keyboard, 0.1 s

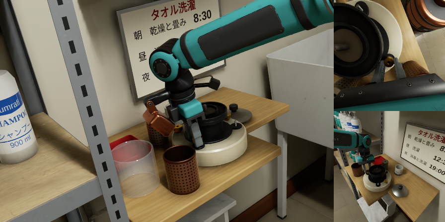R 4 443 807, 13 99 5, 35 0 -94, 25. Camera 518, -6 40 91, 99 16 0

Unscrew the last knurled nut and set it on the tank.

> d1 r1 s2 q11 x9
